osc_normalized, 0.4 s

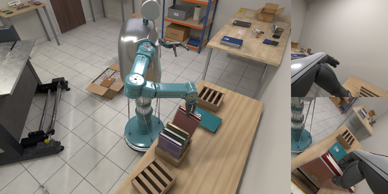R 288 -481 277, -6 -30 -95, 57 77 -28, 18, tips 15 31 124, 24 64 125, 6 64 124. L 336 207 293, 47 -78 -41, -88 -35 -33, 96, tips 15 12 123, 21 -106 124, 4 -106 125. Base. Camera 50 -1170 1093, -2 72 -70, 100 1 -2

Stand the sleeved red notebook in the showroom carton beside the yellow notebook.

[0.032, -0.031, -0.033, 0.008, -0.014, 0.013, 0.94, 0.000, 0.000, 0.000, 0.000, 0.000, 0.000, 0.000, 0.000, 0.000, 0.000, 0.000, 0.000, 0.000, 0.000, 0.000, -1.00, 0.000, 0.000, 0.000, 0.000, 0.000, 0.000, 0.000, 0.000, 0.000, 0.000, 0.000, 0.000]
